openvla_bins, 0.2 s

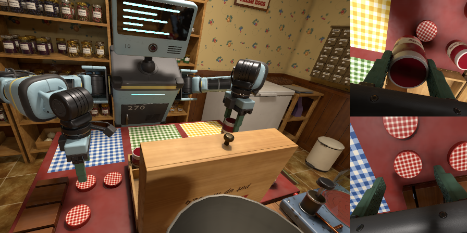R -273 152 505, -11 89 45, 33 46 -82, 76. L 218 33 657, -11 89 45, 33 46 -83, 52. Base. Camera 468, 11 -89 -45

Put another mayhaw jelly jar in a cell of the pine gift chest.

128 128 128 128 128 128 176 99 130 117 128 128 128 93 128 128 128
